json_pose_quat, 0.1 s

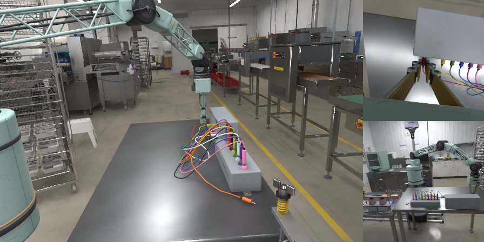R 791 -726 68, 0 1 -100, -100 0 0, 12. Base. Camera -634 -576 473, 96 -2 -27, -3 -100 -6
{"arm": {"position": [0.791, -0.726, 0.068], "rotation": [0.001, -0.708, 0.707, 0.004], "gripper": 0.012}, "base": [0.000, 0.000, 0.000]}

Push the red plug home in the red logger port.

{"arm": {"position": [0.792, -0.733, 0.067], "rotation": [0.002, -0.707, 0.707, 0.003], "gripper": 0.000}}
